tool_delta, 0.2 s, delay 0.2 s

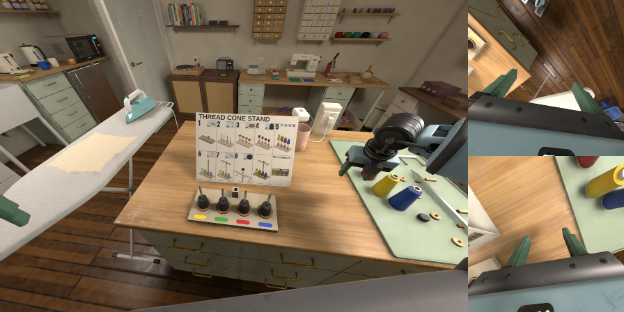R 417 412 360, 10 98 19, 95 -4 -30, 63. L -415 255 95, 1 100 0, -86 1 -51, 110. Base. Camera 566, 0 67 74, 100 0 0

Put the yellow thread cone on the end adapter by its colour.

R540590511502486489500 L500500500 B500500500
